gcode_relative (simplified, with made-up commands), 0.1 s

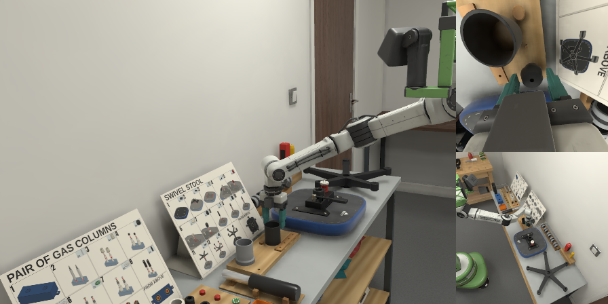R 945 -15 54, 0 0 -100, 100 -2 0, 58. Base. Camera 291 1295 729, 52 -81 -25, -85 -53 -6

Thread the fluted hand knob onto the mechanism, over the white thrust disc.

G91 G1 X0.4 Y-0.1 Z-5.9
